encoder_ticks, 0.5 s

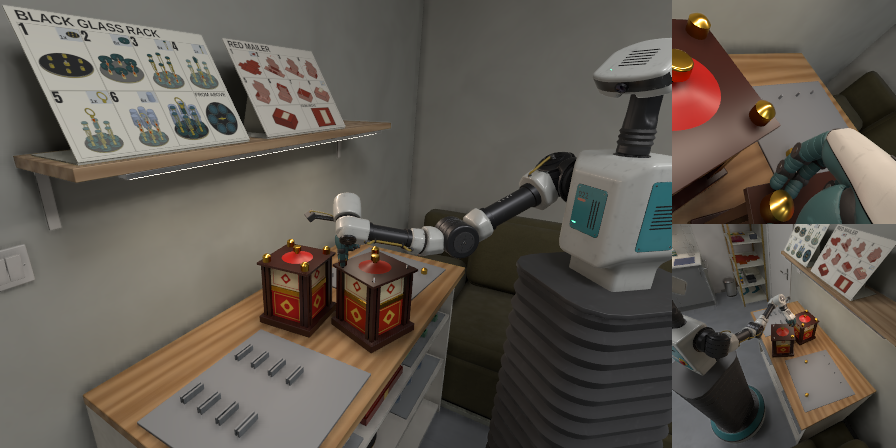R joints 56 -3 48 -40 -109 93, 590 -312 238, 0 0 -100, -21 -98 0, 28, tips 14 25 124, 24 68 125, 6 69 125, -10 40 62, -22 40 56. Torso joints 443. Base. Camera 775 729 724, -15 -93 -33, -99 15 0
2685,2019,2593,1598,803,3104,28,14,25,124,24,68,125,6,69,125,-10,40,62,-22,40,56,443,0,0,2048

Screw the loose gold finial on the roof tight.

2498,2064,2982,1778,986,2471,27,15,27,124,24,66,125,6,66,125,-10,40,66,-21,40,58,443,0,0,2048
